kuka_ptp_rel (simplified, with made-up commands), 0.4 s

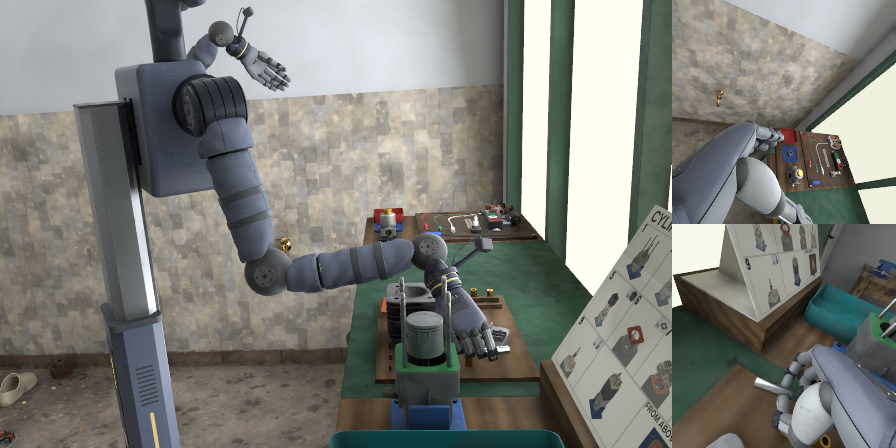R joints 5 12 30 88 -27 -76 91, 411 -594 42, 31 -14 -94, -39 -92 1, 2, tips 17 34 106, 20 58 108, 7 43 66, -10 41 58, -21 40 53. L joints 42 80 1 125 74 -91 123, 479 371 555, 64 -54 -54, -44 -84 32, 96, tips 15 12 123, 21 -106 124, 4 -106 125, -13 -107 122, -28 -104 102. Torso joints 862. Base. Camera -273 -1347 576, 45 86 -26, 88 -48 -7

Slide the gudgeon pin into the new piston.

R: PTP_REL {A1 -1.07, A2 2.08, A3 2.18, A4 14.86, A5 3.11, A6 -13.30, A7 -7.26}
R: GRIP(0.0)
R: SET_middle({middle_x 0.0, middle_y 1.1, middle_z -3.4})
R: SET_ring({ring_x -0.9, ring_y 0.9, ring_z -1.3})
R: SET_little({little_x -0.4, little_y 1.0, little_z -1.4})
L: PTP_REL {A1 0.23, A2 -0.04, A3 -0.24, A4 -0.01, A5 -0.03, A6 -0.03, A7 0.02}
